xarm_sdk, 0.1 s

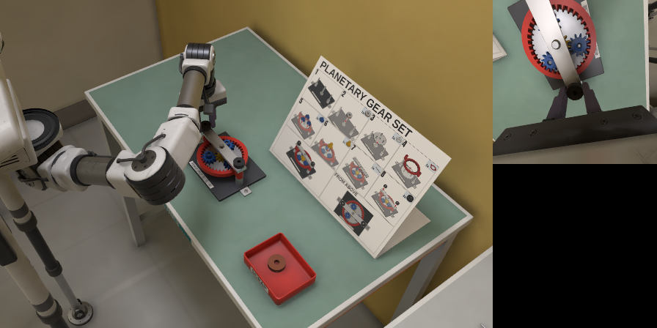R 652 22 952, 1 0 -100, -100 -1 -1, 29. Base. Camera 311 -909 1932, 29 59 -76, 90 -44 0
arm.set_servo_cartesian([652.2, 21.5, 951.9, -179.7, -0.1, -89.2])
arm.set_gripper_position(221)
base.move(0.0, 0.0, 0.0)

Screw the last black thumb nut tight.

arm.set_servo_cartesian([652.4, 21.6, 952.0, -179.7, -0.1, -89.8])
arm.set_gripper_position(322)
